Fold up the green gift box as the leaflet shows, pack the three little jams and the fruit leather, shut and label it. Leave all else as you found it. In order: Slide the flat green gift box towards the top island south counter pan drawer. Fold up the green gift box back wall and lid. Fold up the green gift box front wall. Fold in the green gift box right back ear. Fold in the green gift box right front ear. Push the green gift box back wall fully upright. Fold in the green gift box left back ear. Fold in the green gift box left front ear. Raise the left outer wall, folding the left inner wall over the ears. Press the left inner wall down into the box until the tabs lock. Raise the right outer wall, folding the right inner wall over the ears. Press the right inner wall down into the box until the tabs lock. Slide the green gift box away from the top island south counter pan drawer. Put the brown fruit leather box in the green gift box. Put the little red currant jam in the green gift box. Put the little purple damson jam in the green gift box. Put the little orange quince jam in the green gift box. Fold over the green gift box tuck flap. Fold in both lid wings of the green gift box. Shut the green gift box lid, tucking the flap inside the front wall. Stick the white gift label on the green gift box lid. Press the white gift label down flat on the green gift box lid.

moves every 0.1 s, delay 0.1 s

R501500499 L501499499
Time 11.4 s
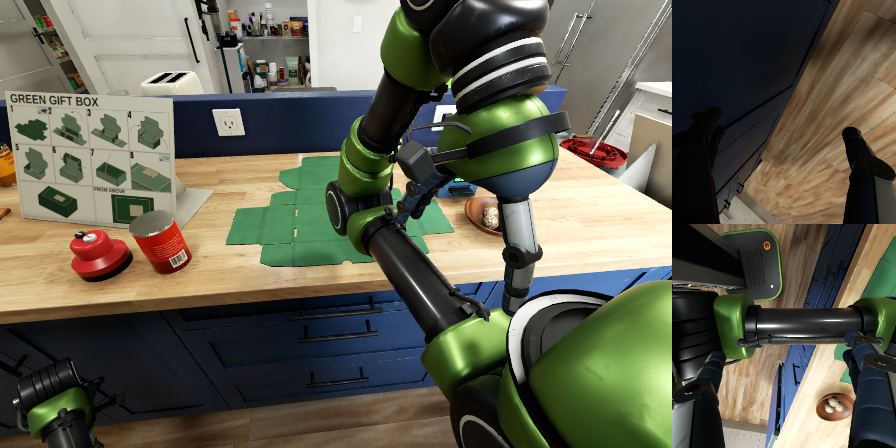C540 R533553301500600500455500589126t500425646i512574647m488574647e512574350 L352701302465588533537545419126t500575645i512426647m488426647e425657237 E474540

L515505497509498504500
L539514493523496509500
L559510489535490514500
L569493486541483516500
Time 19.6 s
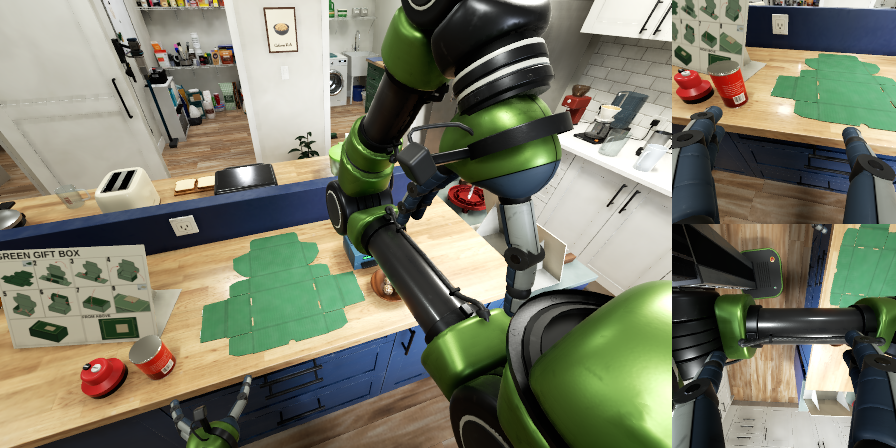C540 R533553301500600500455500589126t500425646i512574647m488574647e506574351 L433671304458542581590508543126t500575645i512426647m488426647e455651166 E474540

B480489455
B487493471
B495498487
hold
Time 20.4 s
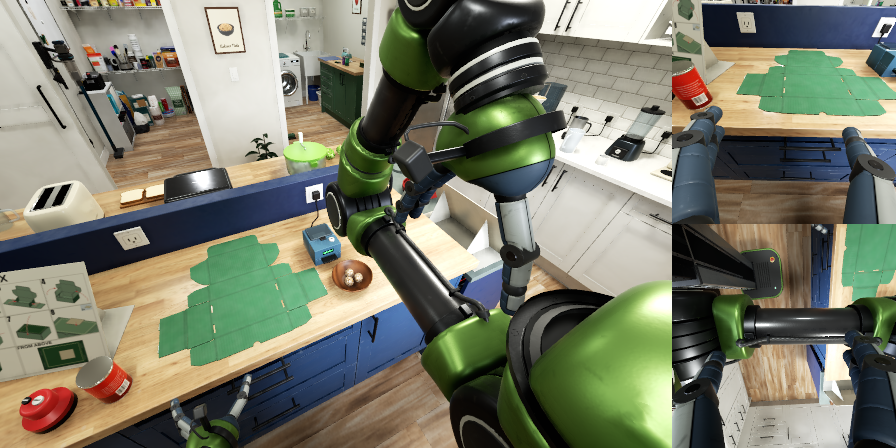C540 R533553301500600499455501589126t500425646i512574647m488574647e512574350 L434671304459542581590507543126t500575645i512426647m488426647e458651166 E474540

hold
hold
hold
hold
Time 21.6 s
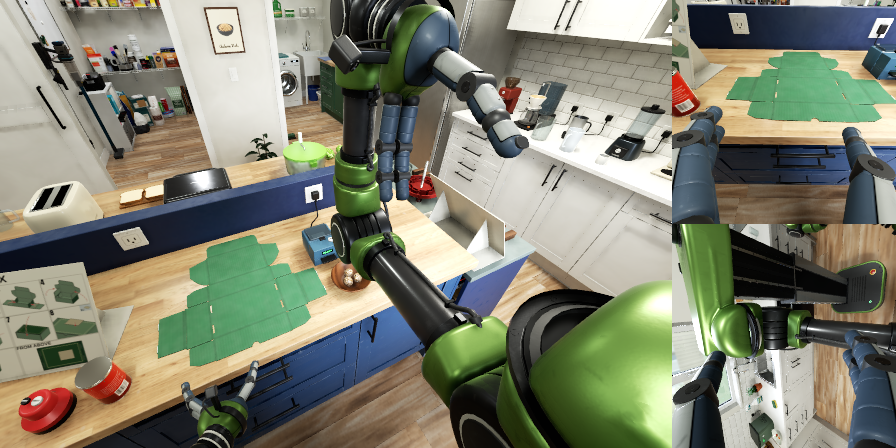C540 R524531309517565426467575557126t500425646i512574647m488574647e514591348 L436671312459542581591507542126t500575645i512426647m488426647e453655174 E474540

R466496555447501489500
R464508558447501489500
R464522558447500488500
R465534555448500488500
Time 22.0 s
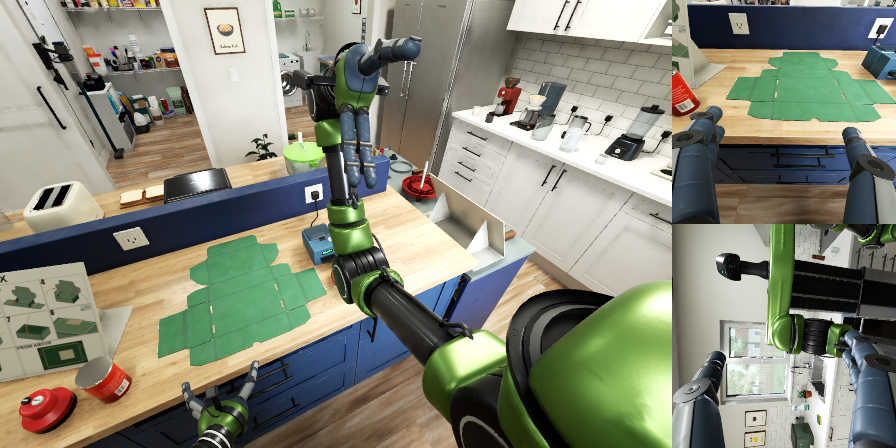C540 R512529327521506402480598502126t500425646i512574647m488574647e515612341 L436671312459542581591507542126t500575645i512426647m488426647e453655174 E474540

R468545550448499488500
R471554544448499487500
R476561539448499486500
R479565534448499485500
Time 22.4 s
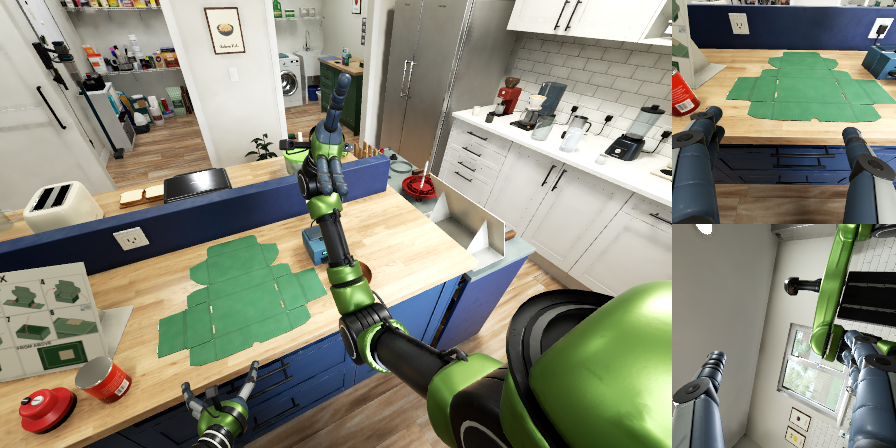C540 R501542345518446418495583444126t500425646i512574647m488574647e519637322 L436671312459542581591507542126t500575645i512426647m488426647e453655174 E474540

R484568529449499483500
R488568525450498482500
R492568523450497480500
R494567522451496478500
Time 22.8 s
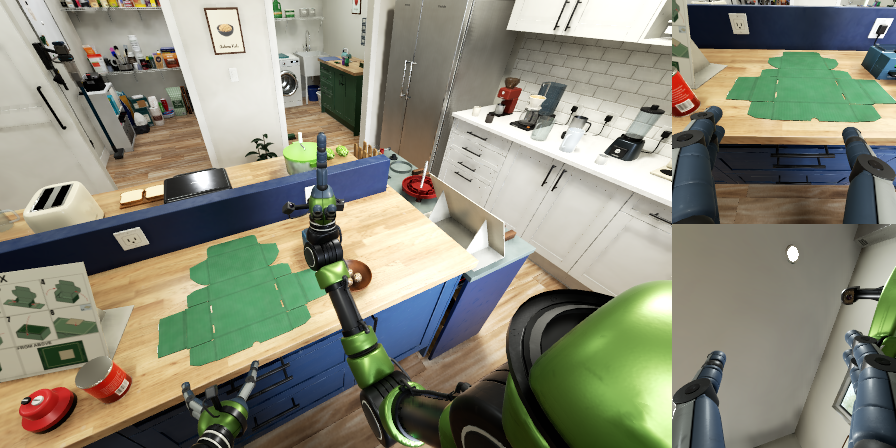C540 R495564357503407464508537407126t500425646i512574647m488574647e530657295 L436671312459542581591507542126t500575645i512426647m488426647e453655174 E474540

R494568521452495475500
R493570520453494474500
R493572518455493473500
R492574514457491472500
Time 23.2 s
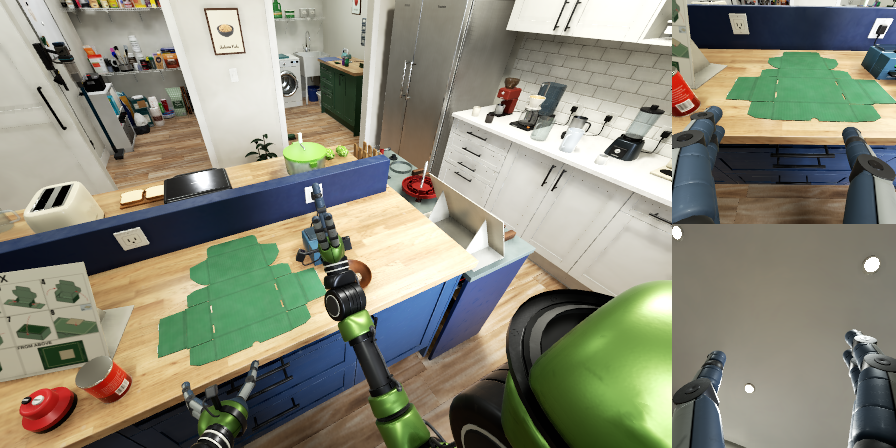C540 R492587366475405518516478404126t500425646i512574647m488574647e544663269 L436671313459542581591507542126t500575645i512426647m488426647e452655175 E474540

R493576508459489472500
R495577503461487473500
R498578496462486474500
R500578490463485476500
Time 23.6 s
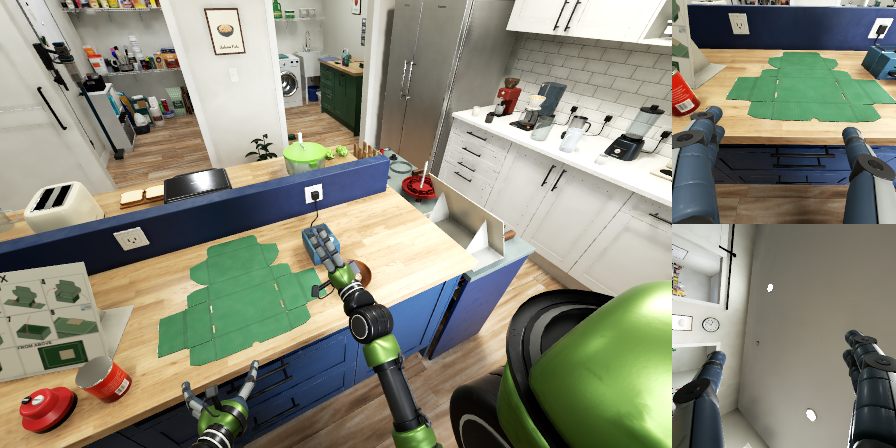C540 R489614370444435551512433427126t500425646i512574647m488574647e551663252 L436671313459542581591507542126t500575645i512426647m488426647e452655175 E474540

R504577484464484477500
R509574479464483479500
R514571473465481480500
R519567468465481482500
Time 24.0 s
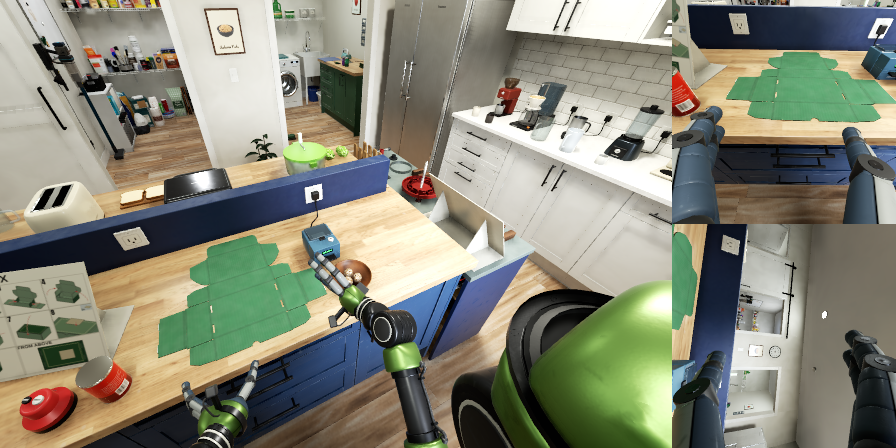C540 R490641365422476557500407462126t500425646i512574647m488574647e550662246 L436671313459542581591507542126t500575645i512426647m488426647e452655175 E474540

R525560462465480484500
R528552460466481487500
R522534469476486491500
hold
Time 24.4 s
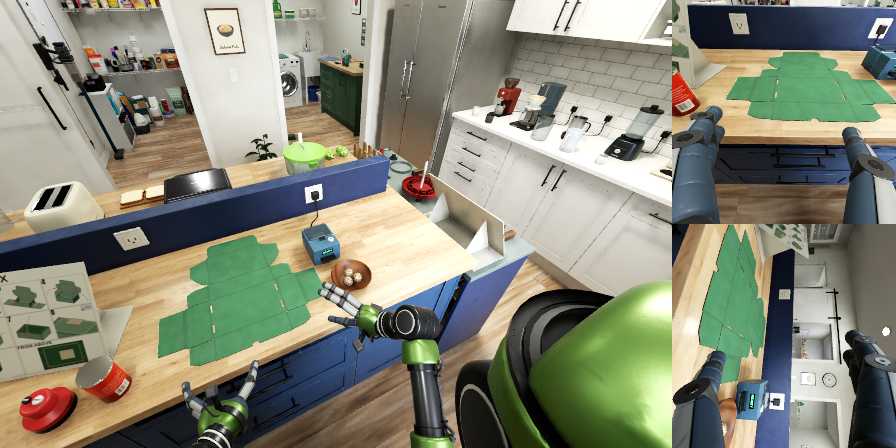C540 R498662353409511541487401499126t500425646i512574647m488574647e547662247 L436671313459542581591507542126t500575645i512426647m488426647e452655175 E474540

R504505494495497498500
hold
hold
hold
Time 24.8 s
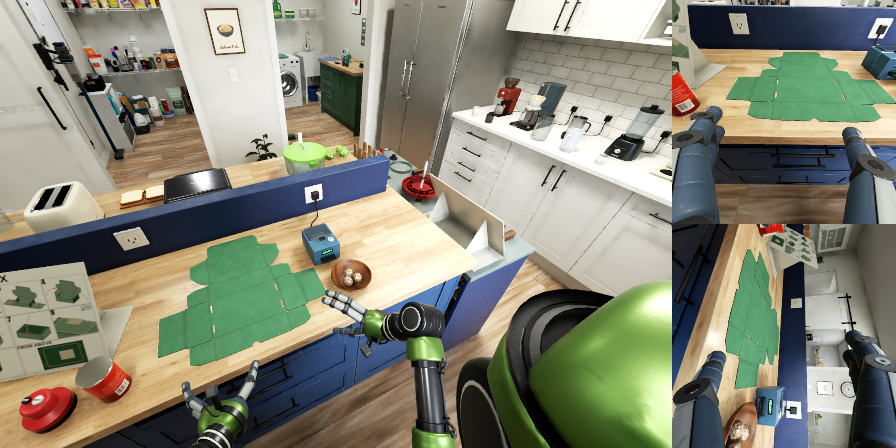C540 R500664350408517536485401506126t500425646i512574647m488574647e546662248 L436671313459542581591507542126t500575645i512426647m488426647e452655175 E474540

E508503
E532510
E565519
E594528
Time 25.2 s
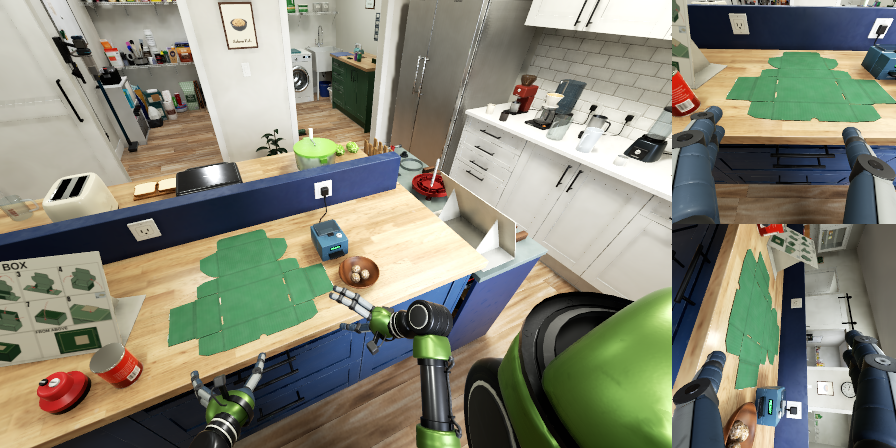C541 R508664350411517542485401507126t500425646i512574647m488574647e547662246 L442671317465542584593507535126t500575645i512426647m488426647e449655179 E478541

E607532
E600530
E574522
hold
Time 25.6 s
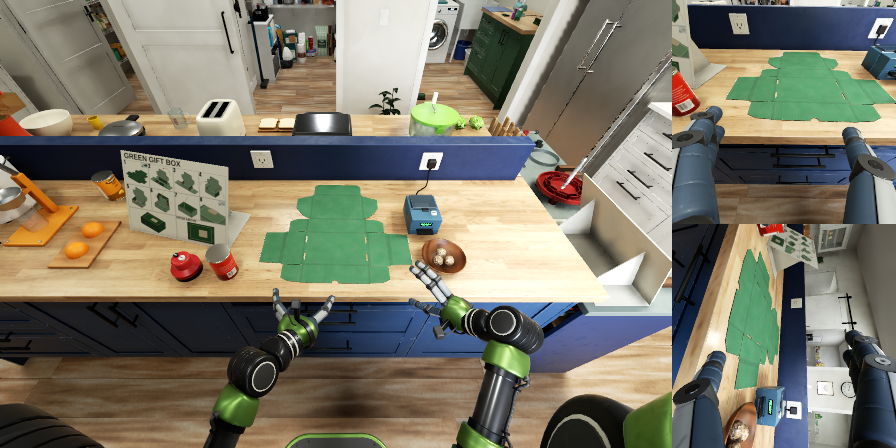C548 R559661338437517575489401513126t500425646i512574647m488574647e551659227 L485668336503542591600507493126t500575645i512426647m488426647e433652207 E502548

hold
hold
hold
hold
hold
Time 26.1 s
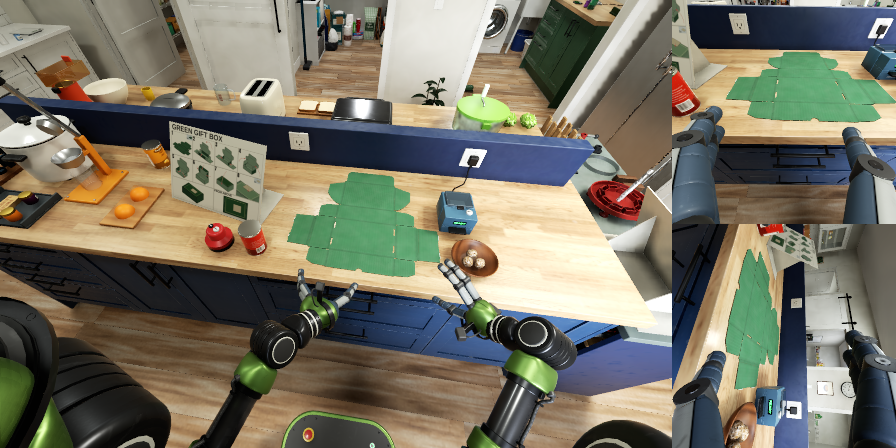C550 R569660332444517581491401514126t500425646i512574647m488574647e550659222 L495667337512542590598507483126t500575645i512426647m488426647e431651214 E508550

hold
R504500521500501500500 L497500523499501499500
R508500543499503500500 L494501547498501497500
R512501561499504499500 L491501567498502496500
R513502567498505499500 L491502573497502495500
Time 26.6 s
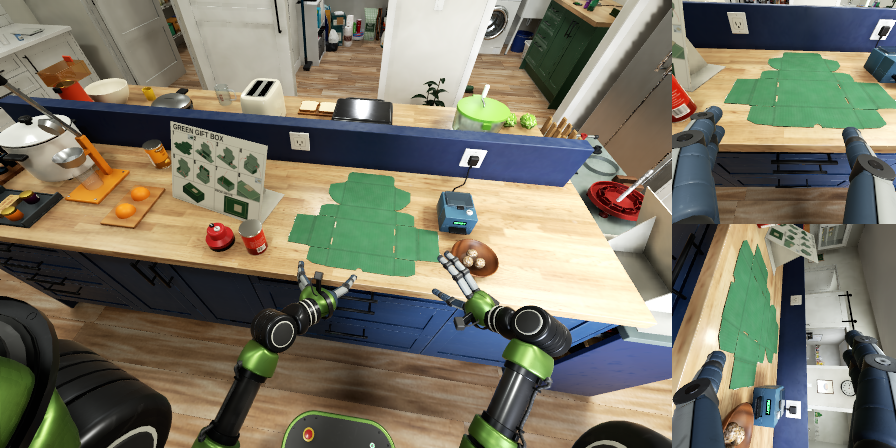C550 R571660341446517582491401514126t500425646i512574647m488574647e554659227 L495668347514543589598505483126t500575645i512426647m488426647e437654219 E508550

R513502568499505499500 L490502574497503495500
R512502566499506499500 L489503572497503494500
R511503565499506499500 L488505571497503494500
R511504564499507499500 L488507570496503493500
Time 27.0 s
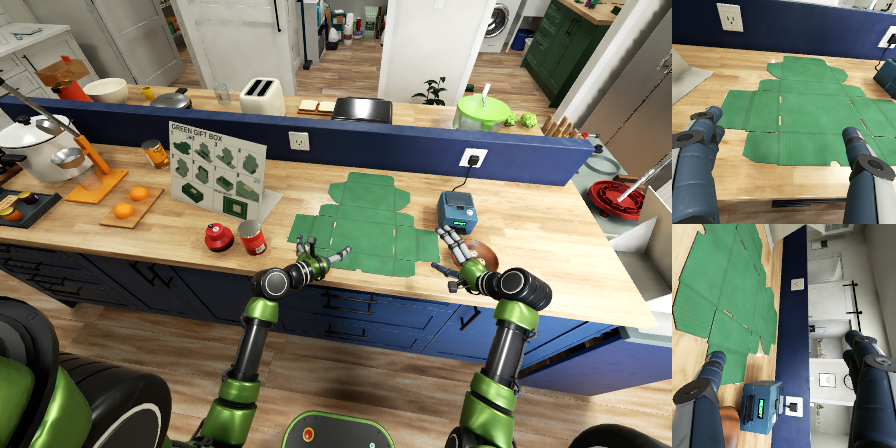C550 R575662363451519585491402516126t500425646i512574647m488574647e563659242 L491669371519545587598498479126t500575645i512426647m488426647e447659239 E508550

R512507564498507499500 L489511570496503492500
R512511564498509499500 L490516568495504491500
R511520559497511499500 L490527563494505489500
R509528550497513499500 L491535553493506488500
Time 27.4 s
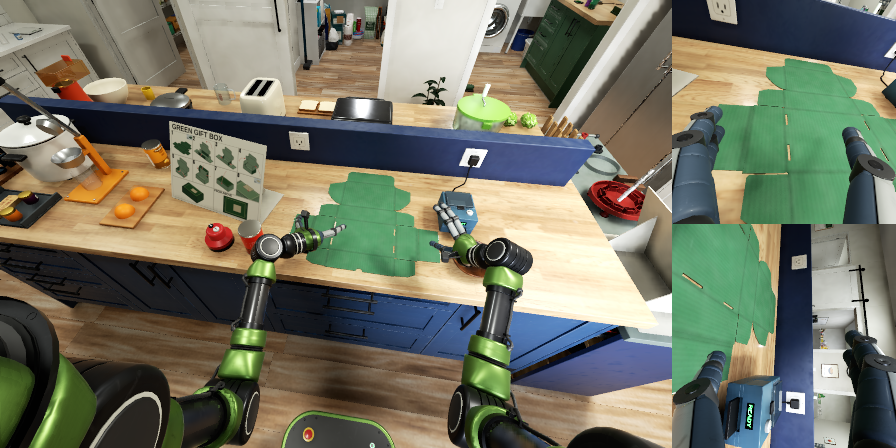C550 R579665385458521588491402519126t500425646i512574647m488574647e569656259 L488674395528547584596488475126t500575645i512426647m488426647e450659263 E508550

R505533532498510499500 L493539534494504490500
R502532515499506499500 L496537516
R501523503 L498526503
hold
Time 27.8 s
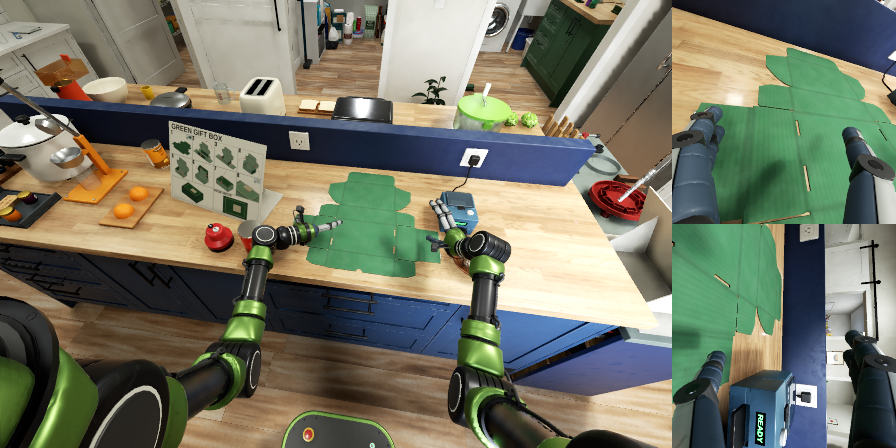C550 R581675396468523592493403522126t500425646i512574647m488574647e570653266 L486687405537549579593476472126t500575645i512426647m488426647e449654279 E508550

L500504498500500500500
hold
hold
hold
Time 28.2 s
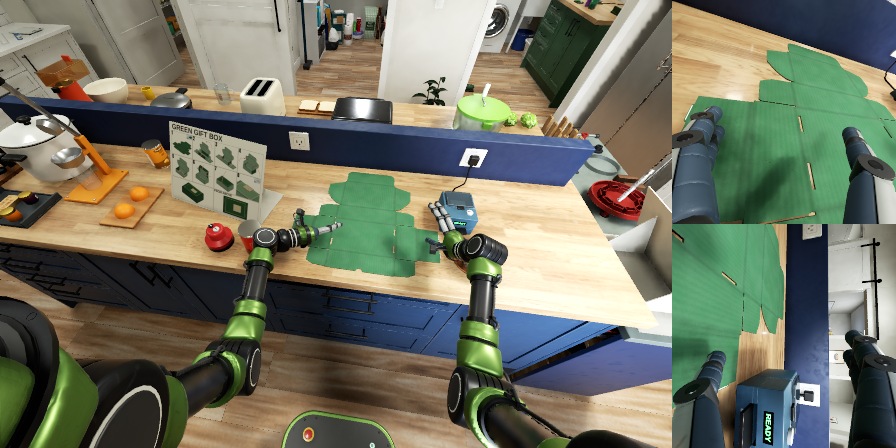C550 R581677397468523592492403522126t500425646i512574647m488574647e570653267 L486689406537549579593476472126t500575645i512426647m488426647e449654281 E508550

R500503499 L500503499
R501506498 L501506498
R501510498 L501509498
R501510498 L501510498
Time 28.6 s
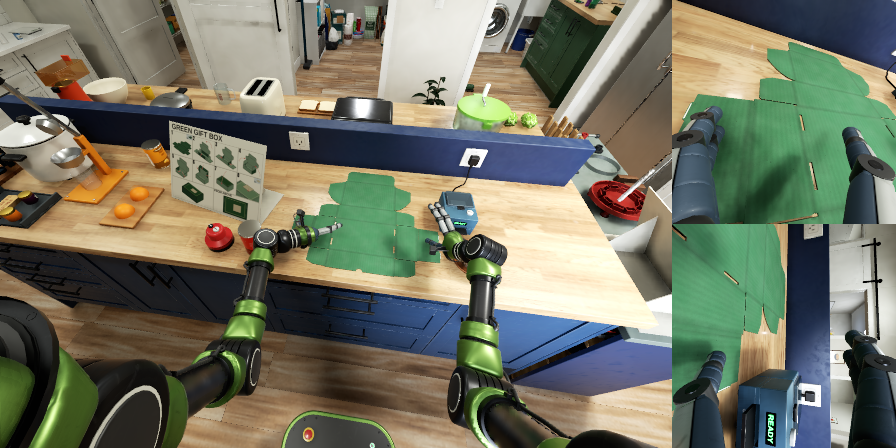C550 R581679396468523592492403522126t500425646i512574647m488574647e570653267 L486690406537549579593476472126t500575645i512426647m488426647e449654281 E508550

R500507499
R500505498 L500508497
R498504492t500496498 L499507489
R497503483t500494498 L497506479
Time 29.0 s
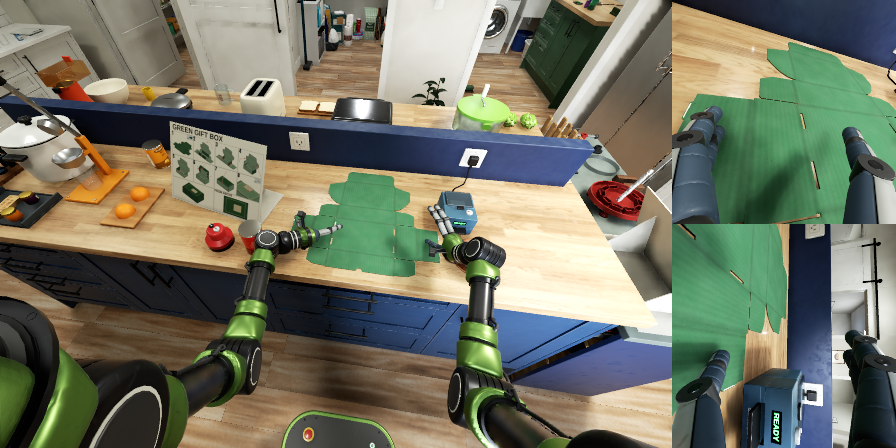C550 R581680397468523592492403522126t500429647i512574647m488574647e570653268 L486691407536548580593478471126t500575645i512426647m488426647e449654282 E508550

R495502474t500492497 L496506470
R494501469499499500500t500490496 L495506466
R494501467t500489495 L495505465
R495502469t500489495 L495505466
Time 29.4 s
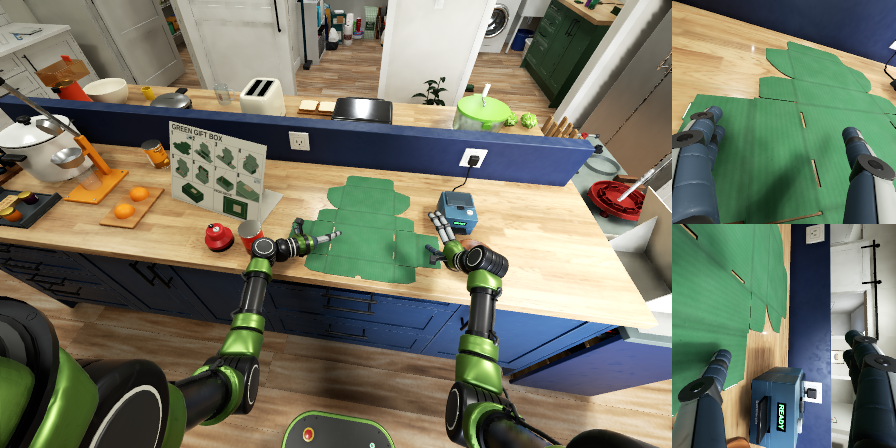C550 R580680389468523592492403522126t500430648i512574647m488574647e568655261 L485691398536548580593479471126t500575645i512426647m488426647e449656274 E508550

R495503470t500489495 L496505467497498497500
R495503470t500488495 L496505467
R495503469t500487494 L496505467
R495503468t500487494 L495505466m500499500
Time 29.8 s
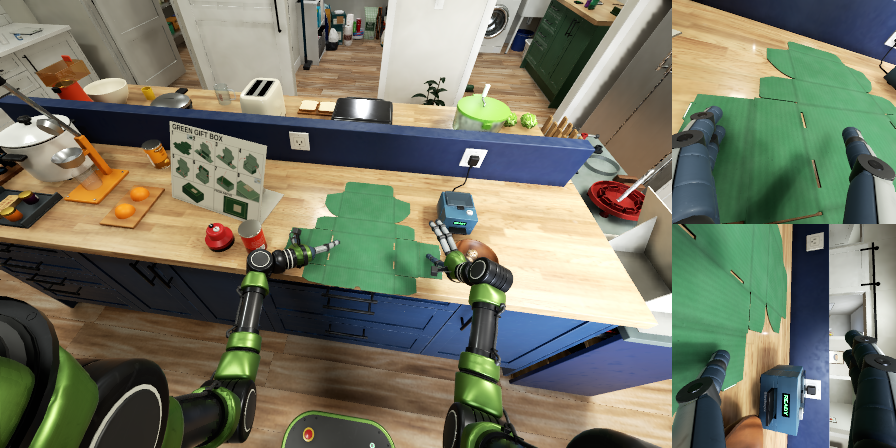C550 R579680379468523592492403522126t500429647i512574647m488574647e566658253 L483691388535548580594479472126t500575645i512426647m488427647e449659264 E508550

R495503468499499501500t500486493 L495505466
R495503468t500485493 L495505466
R495504469t500485493 L495505467m500498499
R494504469499499500500t500485493 L495505467
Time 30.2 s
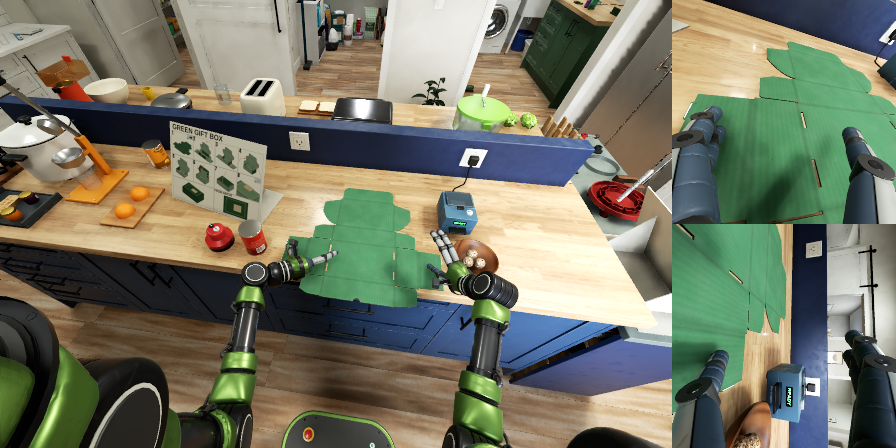C550 R578680370467523592492403521126t500427647i512574647m488574647e563659244 L482691378535548581594479472126t500575645i512426647m488427647e449660253 E508550

R494505468t500485492 L495505467
R495505469 L496505468m500497499
R496504477t500484491 L497505476
Rt500483491
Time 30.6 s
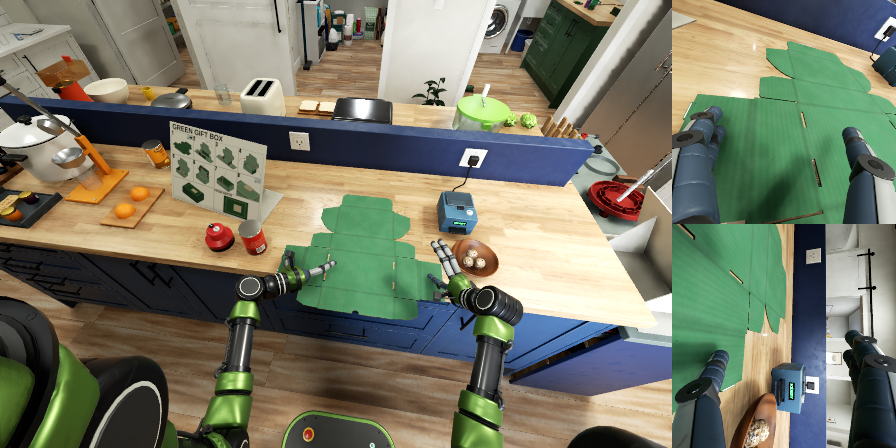C550 R576680360467522592492403521126t500428647i512574647m488574647e559660236 L481691368535548580594479472126t500575645i512426647m488427647e450660244 E508550

Rt500483491
Rt500483491 Lm500497498
L500505497497498497500
Rt500483491
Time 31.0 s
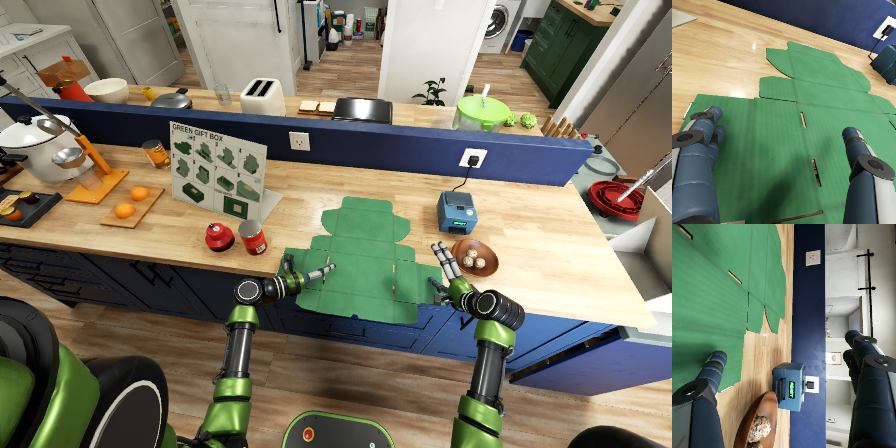C550 R576680359466522592492403521126t500426646i512574647m488574647e558660233 L480691366535548580594479472126t500575645i512426647m488427647e450659241 E508550

L500505497m500496499
Rt500482491 Lm500496499
R499500497 L500501497498499498500
R499491497 L501493496499499499500
R502482504499496500500t500483491 L511490488501497502500
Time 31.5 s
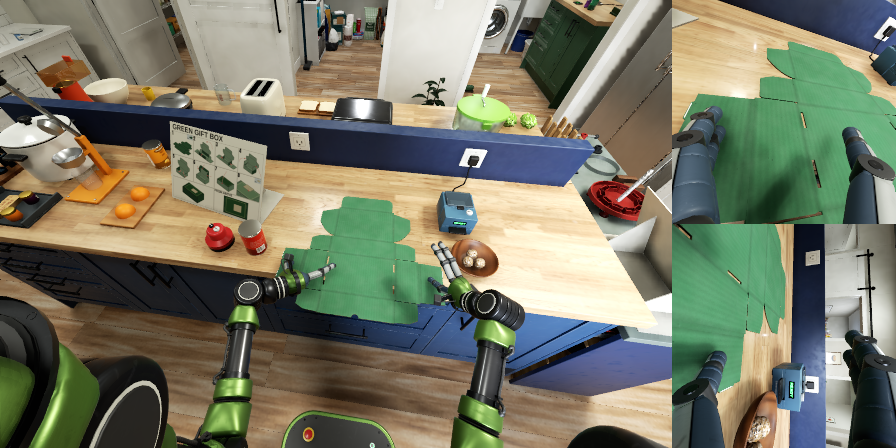C550 R576679359466522592492403521126t500425645i512574647m488574647e558660233 L480691366535548581594479472126t500575645i512426647m488427647e450659241 E508550

R507473517501488501500 L527491476506495508500m500498499
R513471533503482502500t500493496 L542497464508494512500m500501500
R518475547504479502500t500509505 L550502457509494513500m500502501
R517483554505478503500t500514508 L552504456509495512500m500502501
